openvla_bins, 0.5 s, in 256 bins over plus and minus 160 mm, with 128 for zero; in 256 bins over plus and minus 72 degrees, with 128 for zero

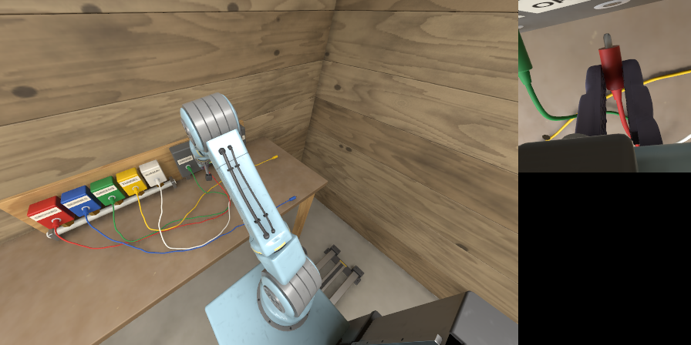R -267 -27 831, -27 39 88, 80 -41 43, 13. Base. Camera 664, 0 -72 -69

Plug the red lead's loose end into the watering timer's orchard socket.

121 114 139 127 128 128 2 128 128 128
